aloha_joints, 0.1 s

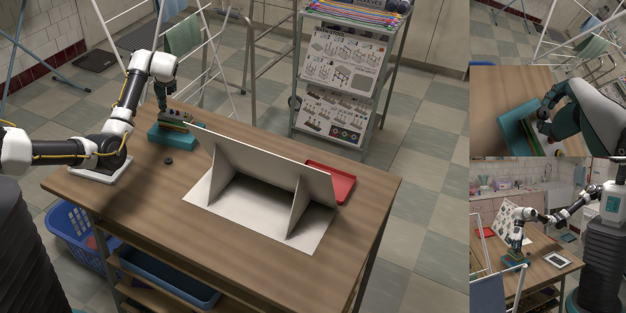R joints 47 25 74 37 -87 -24, 617 -381 133, -1 0 -100, 94 35 -1, 28, tips 16 25 124, 24 68 125, 7 68 125, -10 40 59, -22 39 54. Torso joints 360. Base. Camera -614 -804 993, 75 11 -65, 14 -99 -1
[0.815, 0.435, 1.291, 0.641, -1.522, -0.424, 0.29, 0.016, 0.025, 0.124, 0.024, 0.068, 0.125, 0.007, 0.068, 0.125, -0.010, 0.040, 0.059, -0.022, 0.039, 0.054, 0.360, 0.000, 0.000, 0.000]

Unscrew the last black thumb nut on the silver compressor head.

[0.744, 0.329, 1.404, 0.239, -1.491, 0.067, 0.33, 0.015, 0.023, 0.124, 0.024, 0.070, 0.125, 0.007, 0.070, 0.125, -0.010, 0.039, 0.062, -0.022, 0.040, 0.055, 0.360, 0.000, 0.000, 0.000]
